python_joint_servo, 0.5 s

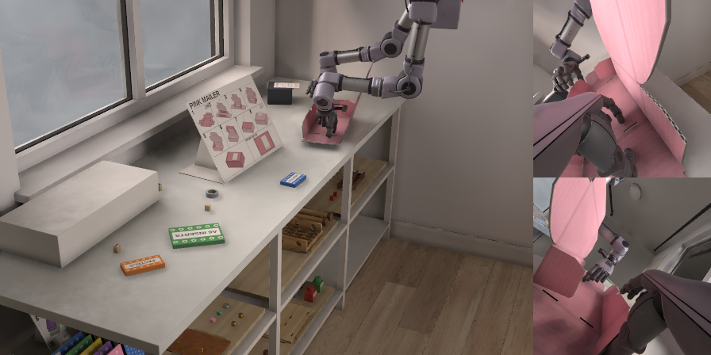R joints 18 12 58 90 -89 -108, 452 -133 835, 9 67 -74, 0 74 67, 94, tips 14 -8 124, 25 101 126, 5 101 125, -16 102 121, -38 95 107. L joints -1 -7 93 30 -92 -89, 360 122 789, 0 -1 -100, 0 100 -1, 25, tips 17 -21 115, 24 -79 117, 5 -44 73, -11 -41 64, -27 -38 58. Torso joints 640. Base. Camera -44 2796 1793, 22 -89 -41, -97 -24 1
right.servo_j([0.310, 0.203, 1.017, 1.576, -1.559, -1.876])
right.gripper.move(0.094)
right.move_thumb(0.014, -0.008, 0.124)
right.move_index(0.025, 0.101, 0.126)
right.move_middle(0.005, 0.101, 0.125)
right.move_ring(-0.016, 0.102, 0.121)
right.move_little(-0.038, 0.095, 0.107)
left.servo_j([-0.018, -0.125, 1.621, 0.530, -1.603, -1.555])
left.gripper.move(0.025)
left.move_thumb(0.017, -0.021, 0.115)
left.move_index(0.024, -0.079, 0.117)
left.move_middle(0.005, -0.044, 0.073)
left.move_ring(-0.011, -0.041, 0.064)
left.move_little(-0.027, -0.038, 0.058)
torso.move(0.640)
base.move(0.000, 0.000, 0.000)

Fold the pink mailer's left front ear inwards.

right.servo_j([0.191, 0.086, 1.229, 1.465, -1.585, -1.684])
right.gripper.move(0.093)
right.move_thumb(0.015, -0.008, 0.124)
right.move_ring(-0.016, 0.102, 0.122)
right.move_little(-0.039, 0.098, 0.105)
left.servo_j([-0.026, -0.118, 1.596, 0.529, -1.574, -1.572])
left.gripper.move(0.040)
left.move_thumb(0.015, -0.009, 0.118)
left.move_index(0.025, -0.083, 0.119)
left.move_middle(0.005, -0.044, 0.072)
left.move_ring(-0.011, -0.041, 0.065)
torso.move(0.639)
